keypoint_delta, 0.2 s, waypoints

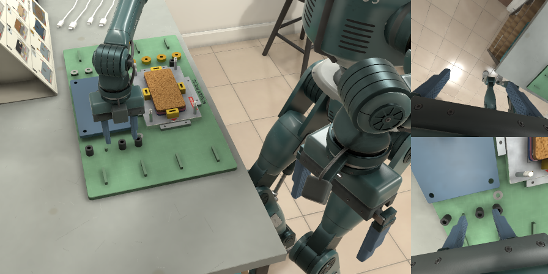R -167 792 812, 0 100 0, 96 0 29, 50. L 184 523 389, 0 100 0, -58 0 81, 110. Base. Camera 842, 2 70 72, 100 -3 0

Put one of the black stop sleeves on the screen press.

R500503500521499506480499494
